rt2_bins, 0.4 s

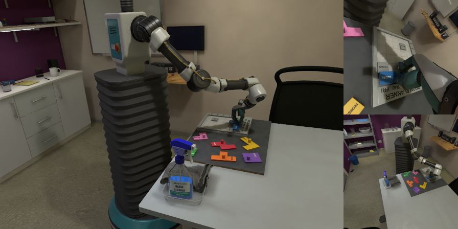R 414 -395 59, 1 1 -100, 1 100 1, 6, tips 15 36 124, 23 58 126, 6 57 125, -10 43 56, -22 41 51. Base. Camera -603 -1260 664, 51 77 -38, 82 -57 -5

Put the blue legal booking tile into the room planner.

0 129 127 126 131 129 132 255 128 128 128 128 128 128 128 128 128 128 128 128 128 128 128 128 128 128
